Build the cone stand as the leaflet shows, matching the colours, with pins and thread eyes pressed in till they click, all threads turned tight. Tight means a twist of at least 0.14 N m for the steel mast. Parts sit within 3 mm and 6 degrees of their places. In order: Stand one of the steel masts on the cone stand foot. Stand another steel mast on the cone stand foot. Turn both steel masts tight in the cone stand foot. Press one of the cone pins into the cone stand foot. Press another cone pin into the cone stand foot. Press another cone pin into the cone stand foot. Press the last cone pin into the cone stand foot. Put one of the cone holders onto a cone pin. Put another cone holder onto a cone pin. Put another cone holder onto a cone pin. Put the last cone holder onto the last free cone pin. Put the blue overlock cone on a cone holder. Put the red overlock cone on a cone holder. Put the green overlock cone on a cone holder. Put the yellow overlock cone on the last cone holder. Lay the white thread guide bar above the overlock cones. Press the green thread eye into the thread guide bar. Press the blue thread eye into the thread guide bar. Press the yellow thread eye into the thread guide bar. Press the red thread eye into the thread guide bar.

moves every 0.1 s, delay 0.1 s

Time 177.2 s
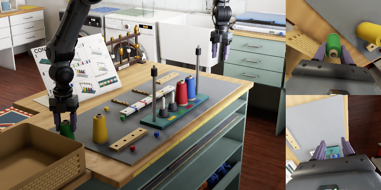C522 R594641717500600500581500441051e640522755 L429659576500600499600500490047e461530547

L514465529
L519473540
L522484545
L524490548
L526491548e491500524
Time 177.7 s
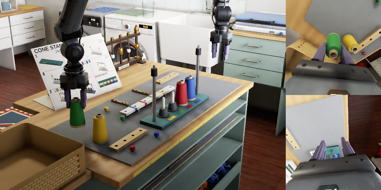C522 R594641717500600500581500441051e640522755 L440649597500600499600500490047e459525549

L530492545
L534492541
L540492535
L543491531
L546492526
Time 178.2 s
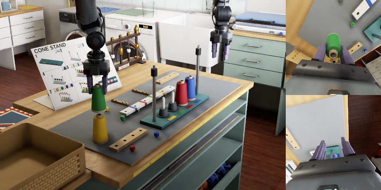C522 R594641717500600500581500441051e640523755 L463643619500600500600500490047e456527561

L548492523
L550491522
L550491522e499508530
L549492522e500508534
L549492521e502510536
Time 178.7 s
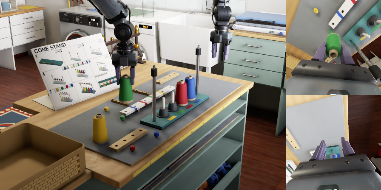C522 R594641717500600500581500441051e640522755 L487639630500600500600500490047e455532576

L550492521e505513540
L549491522e508514543
L549491522e511513546
L549492522e515512549
L550494522e519506555
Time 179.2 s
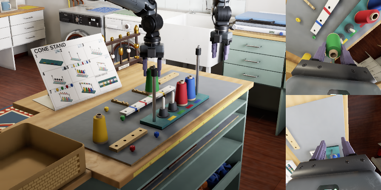C522 R594641717500600500581500441051e640522755 L515635642500600500599500490047e461539600

L547496521e522502555
L535504516e520505539
L523510510
L511508504
L503502501
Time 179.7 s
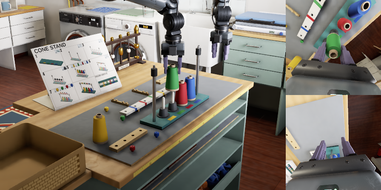C522 R594641717500600500581500441051e640522755 L532637649500600499600500490047e471542618

hold
hold
L500505500
L499510500
L500513500
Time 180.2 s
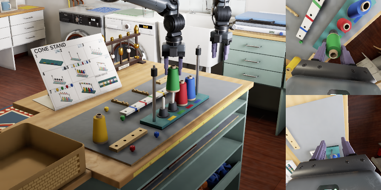C522 R594641717500600500581500441051e640522755 L532639649500600499600500490047e471543618

L500515500
L500521501
L500527500
L500530500
L500530500
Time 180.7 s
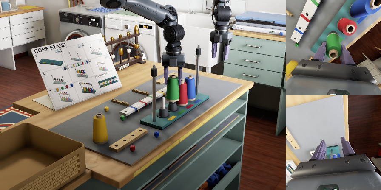C522 R594641717500600500581500441051e640522755 L532652649500600499599500490047e474550616

L500524500
L500517500500500500514
L499508500
L500502500
L500500500
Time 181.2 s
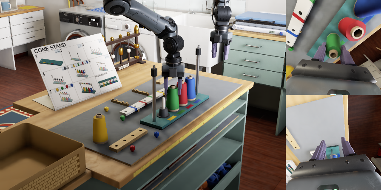C522 R594641717500600500581500441051e640522755 L532660649500600499599500490047e476553615

hold
hold
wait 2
L499487500
L498473500500500500505
L491463498
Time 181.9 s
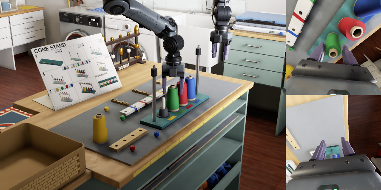C522 R594641717500600500581500441051e640522755 L531656649500600499599500490061e474551615

L483459494500499500500
L469469489500498500500
L458483486500497500500
L452495484499496500500
L450503484499496500500
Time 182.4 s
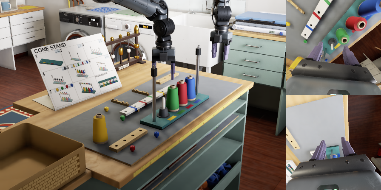C522 R594641717500600500581500441051e640522755 L516640644500600500600500494066e462539602

L450507483500496500500e485485462
L451507482500496500500
L453507479500496500500
L455507474501496500500
L459507467500496500500
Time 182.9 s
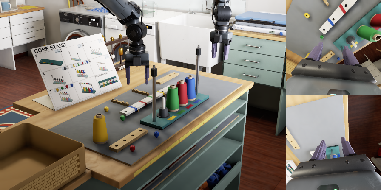C522 R594641717500600500581500441051e640522755 L489644634500600499600500501066e455532580

L465507463500496500500
L470507460501496500500
L474507455500496500500e504490458
L476507453500496500500e506489460
L476506455500497500500e510493457
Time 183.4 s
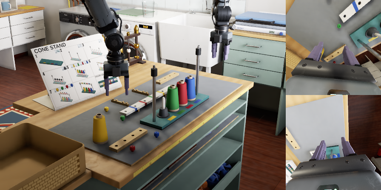C522 R594641717500600500581500441051e640522755 L471648612500600500600500509066e457526557

L477506454500497500500e514498458
L479506455500496501500
L482505464500497501500
L487504474500498500500
L493502486
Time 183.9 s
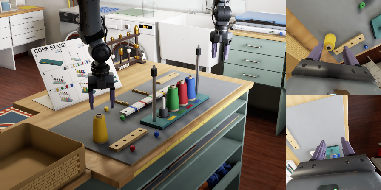C522 R594641717500600500581500441051e640522755 L460651589500600500599500515066e463524540

hold
hold
hold
hold
hold
L499508500
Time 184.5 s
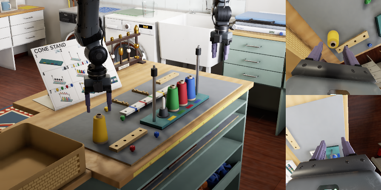C522 R594641717500600500581500441051e640522755 L459651587500600500599500515066e463524539

L499516500
L500522500
L500525501
L499523501
L499517500
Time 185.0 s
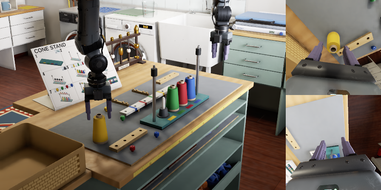C522 R594641717500600500581500441051e640522755 L458663587500600500599500515066e462531545

L500508500
L500502500
hold
L500500500500499500477
hold
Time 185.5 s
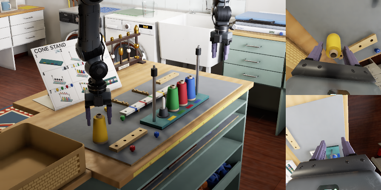C522 R594641717500600500581500441051e640522755 L458665587500600500599500516066e462532546

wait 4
L500500500500500500494
hold
hold
L500488501
L502475503
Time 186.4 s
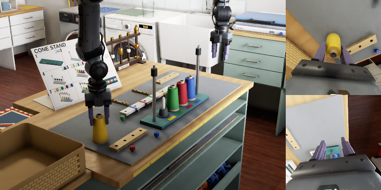C522 R594641717500600500581500441051e640522755 L458663588500600500599500516047e462531545

L507466511
L514464521
L519470531e493490509
L523479537
L525485540
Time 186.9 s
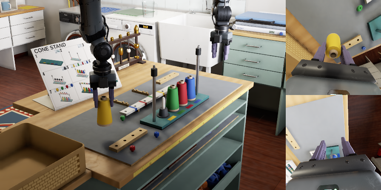C522 R594641717500600500581500441051e640522755 L465647598500600500599500516047e460525547

L527488541
L527489542
L527490542
L528489541e493506542
L530489538e495505543
